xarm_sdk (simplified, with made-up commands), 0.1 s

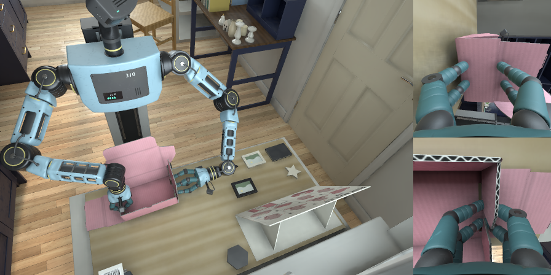R 408 -111 29, 2 -5 -100, -1 -100 5, 0, tips 18 -2 129, 19 9 131, -19 8 130, -19 -4 129. L 422 126 82, -1 -99 -11, -1 -11 99, 45, tips 19 31 131, 19 -30 131, -19 -31 131, -19 42 131. Base. Camera 934 -27 1051, -57 29 -77, 36 93 8
right.set_servo_cartesian([407.6, -111.3, 28.9, 177.0, -0.9, -0.4])
right.set_gripper_position(0)
right.move_thumb(17.9, -2.0, 128.5)
right.move_index(18.6, 9.5, 131.1)
right.move_middle(-18.6, 7.9, 130.3)
right.move_ring(-18.6, -3.9, 128.8)
left.set_servo_cartesian([421.6, 125.9, 82.0, 96.2, -0.3, -0.7])
left.set_gripper_position(342)
left.move_thumb(18.8, 31.1, 130.7)
left.move_index(18.6, -30.1, 130.8)
left.move_middle(-18.6, -30.6, 131.0)
left.move_ring(-18.6, 41.7, 131.1)
base.move(0.0, 0.0, 0.0)

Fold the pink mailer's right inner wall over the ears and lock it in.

right.set_servo_cartesian([406.9, -112.4, 16.9, 177.2, -0.3, -0.3])
right.move_thumb(18.7, 23.0, 111.2)
right.move_index(18.6, -33.3, 96.4)
right.move_middle(-18.6, -31.2, 97.8)
right.move_ring(-18.6, 31.9, 98.8)
left.set_servo_cartesian([422.7, 124.5, 85.2, 98.0, -0.1, -0.7])
left.set_gripper_position(347)
left.move_thumb(18.8, 31.4, 130.3)
left.move_index(18.6, -30.7, 130.7)
left.move_middle(-18.6, -30.7, 130.9)
left.move_ring(-18.6, 33.8, 130.1)
